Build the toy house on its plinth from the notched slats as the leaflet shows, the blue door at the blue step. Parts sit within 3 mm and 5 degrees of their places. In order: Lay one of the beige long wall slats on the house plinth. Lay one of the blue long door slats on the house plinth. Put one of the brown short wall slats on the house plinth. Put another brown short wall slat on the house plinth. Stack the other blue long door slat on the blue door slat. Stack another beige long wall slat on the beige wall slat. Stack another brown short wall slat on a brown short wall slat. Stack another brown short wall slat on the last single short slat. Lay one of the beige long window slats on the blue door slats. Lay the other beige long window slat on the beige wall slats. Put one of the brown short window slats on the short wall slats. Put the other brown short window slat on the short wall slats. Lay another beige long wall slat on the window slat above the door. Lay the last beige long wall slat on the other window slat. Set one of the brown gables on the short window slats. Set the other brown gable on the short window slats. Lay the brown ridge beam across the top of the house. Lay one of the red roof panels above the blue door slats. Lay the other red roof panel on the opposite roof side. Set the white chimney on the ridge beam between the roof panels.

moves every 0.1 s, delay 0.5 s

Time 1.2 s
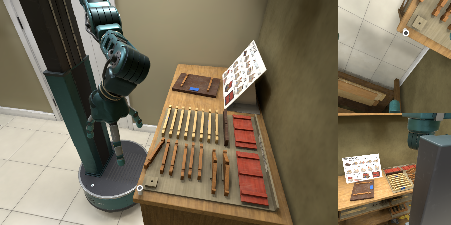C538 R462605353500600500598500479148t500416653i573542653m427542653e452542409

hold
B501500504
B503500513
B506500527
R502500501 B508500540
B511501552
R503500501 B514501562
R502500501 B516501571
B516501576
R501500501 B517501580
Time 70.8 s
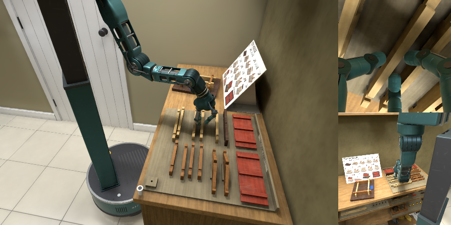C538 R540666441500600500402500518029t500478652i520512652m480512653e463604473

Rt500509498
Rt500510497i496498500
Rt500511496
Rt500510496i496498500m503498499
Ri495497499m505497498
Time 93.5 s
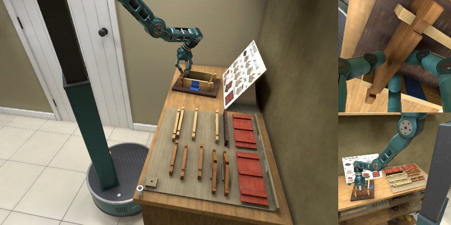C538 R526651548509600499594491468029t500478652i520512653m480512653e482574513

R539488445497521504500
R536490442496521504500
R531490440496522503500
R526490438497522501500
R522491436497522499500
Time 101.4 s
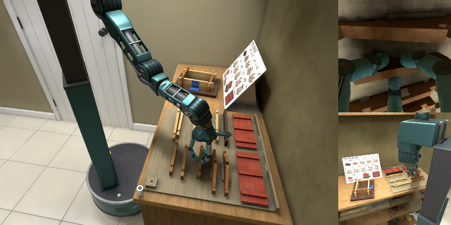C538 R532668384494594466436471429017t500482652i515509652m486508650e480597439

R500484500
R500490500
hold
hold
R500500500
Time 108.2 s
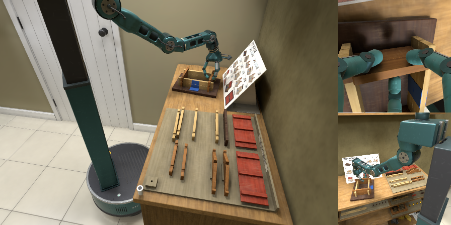C538 R567654535495594466425474439037t500473652i523513652m477513652e496595516

hold
hold
hold
R497493492501502499500t500504500i496498500m504498500
R493486481502505498500t500504499i496498499m505497498
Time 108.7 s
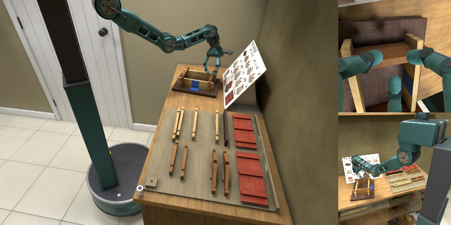C538 R567645535495594467425475438037t500473652i523513652m477513652e497594516

R486485465503509497500t500502500i499499500m502499500
R480487453504513496500t500501500i498499500m502499500
R476492442505516495500t500506498i493496497m507496497
R475497437505517495500t500501500i499499500m501499500
R474506435505517495500t500505499i494497498m506496498
R474512436506517496500t500498501i503502502m496502502
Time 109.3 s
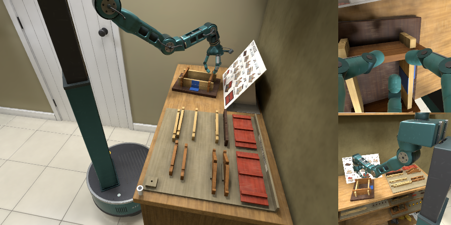C538 R565642530496595469422477441030t500477652i520512652m480511652e494600511

R474515436506518497500t500498501
R475515436505518497500
R475515437505518497500
R474515437506518497500
R474515437506517497500
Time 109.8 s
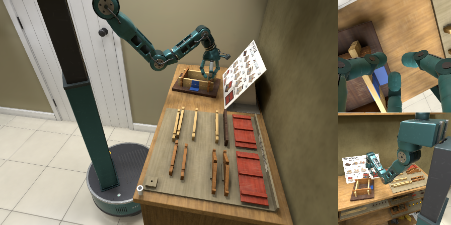C538 R553640500498598479407490464020t500481651i516509651m485509651e480615494

R475517438505517498500
R478518445505515499500
R482519454504513499500
R487518468503509499500
R492516481501506500500
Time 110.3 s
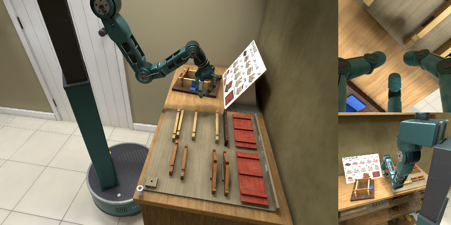C538 R540648467499600492400499494028t500478652i519511652m481511652e465622481

R496509491500503500500
hold
hold
hold
R501507501
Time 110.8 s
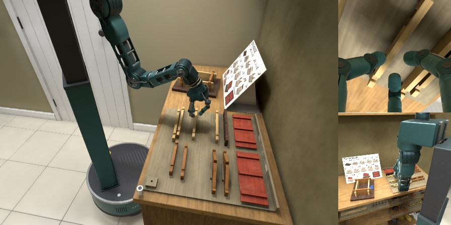C538 R531657444500600500401500517028t500478652i519511652m481511652e459624475

R502513501
R501516501
R500514500
R500511500
R501507500
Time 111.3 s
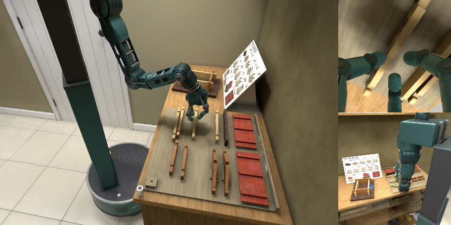C538 R531659442500600500402500518028t500478652i519511652m481511652e458624475

R501503500
hold
hold
hold
Rt500506500i496498500m504498500
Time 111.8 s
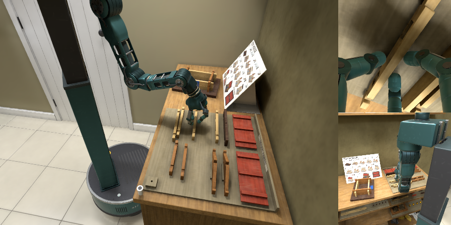C538 R531666443500600500402500518028t500478652i519511652m481511652e457625476

Rt500509498
Rt500510497
Rt500510496i498499500m502499500
Rt500510496i497498499m503498499
Rt500509497i495497499m505497499
Ri494497498m506496498
Ri493496498m507496498
